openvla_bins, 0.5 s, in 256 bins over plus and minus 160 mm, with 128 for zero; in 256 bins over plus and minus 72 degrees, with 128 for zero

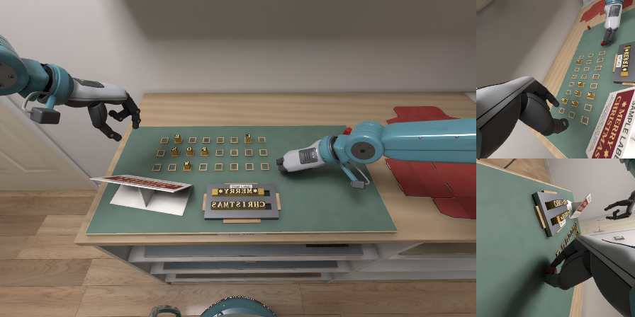R 147 24 598, -5 17 98, -99 9 -6, 7, tips 15 31 125, 15 63 126, 6 44 74. L -255 -66 467, 0 62 78, -57 64 -51, 18, tips 15 -24 124, 16 -70 125, 7 -44 74. Base. Head 0 52. Camera 517, 0 -62 -78

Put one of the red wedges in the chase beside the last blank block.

128 128 128 128 128 128 1 128 133 127 129 121 126 128 128 126 128 128 128 128 128 128 47 128 128 128 128 128 128 128 128 128 128 128 128 128 128
